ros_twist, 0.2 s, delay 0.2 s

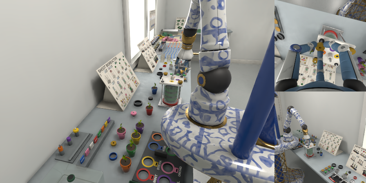R 244 -369 221, 8 -12 -99, 13 99 -11, 21, tips 0 -19 146, 16 9 146, -16 9 146. Base. Camera 60 607 602, 40 -78 -48, -89 -45 -2

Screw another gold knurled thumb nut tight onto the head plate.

twist: {linear: {x: 0.000, y: 0.000, z: 0.000}, angular: {x: 0.00, y: 0.00, z: 0.00}}
gripper: {position: 0.006}
thumb: {thumb_x: 0.000, thumb_y: 0.000, thumb_z: 0.000}
index: {index_x: 0.000, index_y: 0.000, index_z: 0.000}
middle: {middle_x: 0.000, middle_y: 0.000, middle_z: 0.000}
cmd_vel: {linear: {x: 0.000, y: 0.000}, angular: {z: 0.00}}
